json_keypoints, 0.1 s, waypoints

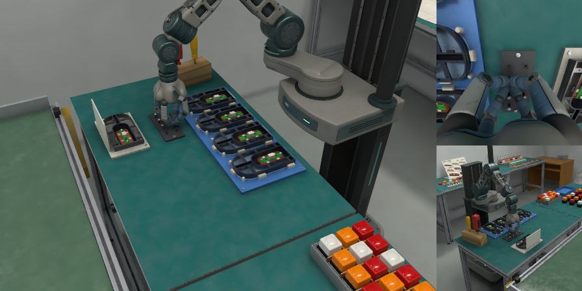R 510 -194 832, 0 0 -100, 68 -73 0, 7, tips 0 -14 157, 13 0 157, 0 12 157, -13 0 157. Base. Camera 936 941 1675, -37 -69 -62, -88 47 -1
{"arm": {"points": [509.5, -194.7, 951.7, 500.7, -184.5, 831.8, 518.9, -204.1, 831.7], "thumb": [0.0, -13.6, 157.3], "index": [12.7, 0.0, 157.0], "middle": [0.0, 12.2, 157.5], "ring": [-13.1, 0.0, 156.9]}, "base": [0.0, 0.0, 0.000]}

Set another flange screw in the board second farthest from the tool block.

{"arm": {"points": [507.0, -191.9, 980.4, 499.7, -183.6, 860.4, 515.1, -200.3, 860.5], "thumb": [0.0, -11.6, 156.3], "index": [10.2, 0.0, 156.3], "middle": [0.0, 9.9, 156.6], "ring": [-11.6, 0.0, 156.0]}}
